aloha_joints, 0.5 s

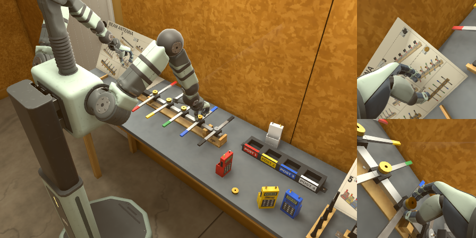R joints 134 11 -11 119 -14 21 -23, 495 -260 91, 0 0 -100, 99 12 0, 36, tips 13 15 104, 20 64 106, 5 64 106, -8 34 55. L joints 147 17 -4 118 2 8 -17, 515 279 166, -1 0 -100, -100 -1 1, 37, tips 13 -14 104, 20 -64 106, 5 -64 105, -9 -34 56. Torso joints 783. Base. Camera -380 -960 1031, 55 53 -65, 68 -73 -2
[2.570, 0.294, -0.075, 2.051, 0.037, 0.137, -0.293, 0.45, 0.013, -0.014, 0.104, 0.020, -0.064, 0.106, 0.005, -0.064, 0.105, -0.009, -0.034, 0.056, 2.334, 0.188, -0.186, 2.076, -0.248, 0.363, -0.396, 0.45, 0.013, 0.015, 0.104, 0.020, 0.064, 0.106, 0.005, 0.064, 0.106, -0.008, 0.034, 0.055, 0.783, 0.000, 0.000, 0.000]

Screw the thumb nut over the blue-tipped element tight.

[2.570, 0.294, -0.074, 2.050, 0.038, 0.137, -0.293, 0.45, 0.013, -0.015, 0.105, 0.020, -0.064, 0.106, 0.005, -0.064, 0.106, -0.009, -0.034, 0.056, 2.165, 0.345, -0.300, 1.633, -0.795, -0.398, -1.289, 0.45, 0.013, 0.014, 0.104, 0.020, 0.064, 0.105, 0.005, 0.064, 0.105, -0.008, 0.034, 0.056, 0.783, 0.000, 0.000, 0.000]
